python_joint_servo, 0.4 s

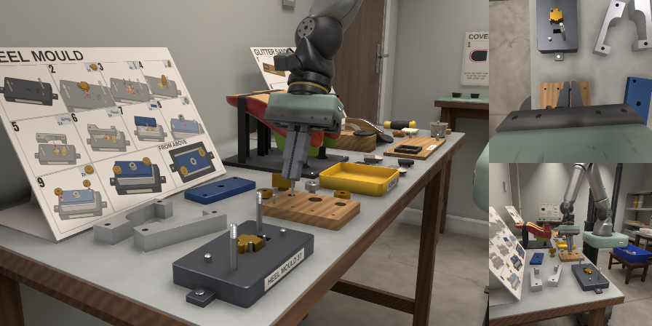R joints 83 25 21 129 42 22 75, 305 -341 876, 43 2 -90, 4 -100 0, 3. Torso joints 497. Camera 919 -36 1060, -82 -52 -24, -54 84 -1
arm.servo_j([1.441, 0.438, 0.370, 2.258, 0.737, 0.380, 1.303])
arm.gripper.move(0.003)
torso.move(0.497)

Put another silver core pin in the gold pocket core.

arm.servo_j([1.211, 0.365, 0.298, 2.138, 0.602, 0.476, 1.636])
arm.gripper.move(0.000)
